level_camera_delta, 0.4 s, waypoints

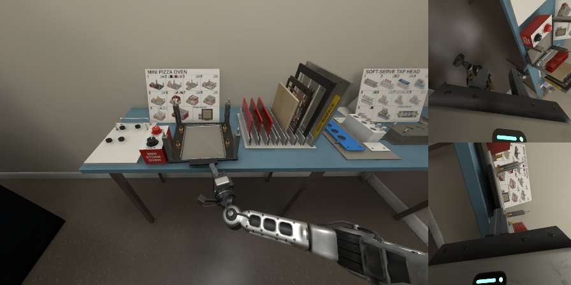R -7 469 371, -32 0 95, 0 -100 0, 0. L -450 211 139, 35 86 36, 65 -50 57, 43. Base. Head -8 42. Camera 1345, 0 67 74, 100 0 0

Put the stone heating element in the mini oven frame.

R522478482503502496526 L500500500 B500500500 E500499
